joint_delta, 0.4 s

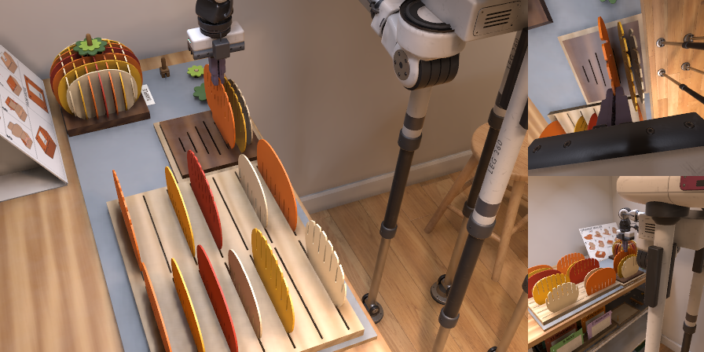R joints 90 99 -77 116 -76 97 -64, 605 -224 198, 0 -1 -100, -100 -1 0, 2. Torso joints 681. Base. Camera 926 901 1016, -26 -68 -69, -94 35 1

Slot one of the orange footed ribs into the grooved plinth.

R503496495507494496503498 B500500500
